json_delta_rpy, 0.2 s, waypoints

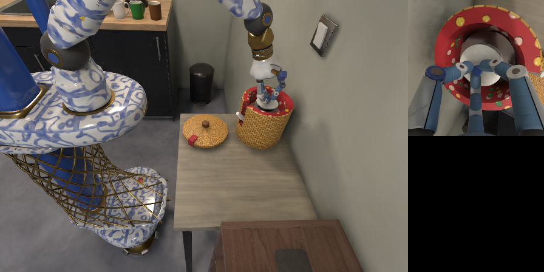R 660 16 175, 35 -9 -93, -92 16 -36, 13, tips 0 -13 146, 14 7 145, -13 7 146. Base. Camera 412 -557 591, 4 68 -73, 100 -2 4

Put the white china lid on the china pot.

{"arm": {"position": {"x": 0.0, "y": 0.0, "z": -12.0}, "rotation": {"roll": -0.3, "pitch": 0.2, "yaw": 0.0}, "grip": 0.00, "thumb": {"thumb_x": 0.0, "thumb_y": 6.2, "thumb_z": -2.8}, "index": {"index_x": -9.6, "index_y": -4.5, "index_z": -4.4}, "middle": {"middle_x": 9.0, "middle_y": -5.0, "middle_z": -4.5}}, "base": {"forward": -0.2, "left": 0.0, "turn_left": 0.0}}
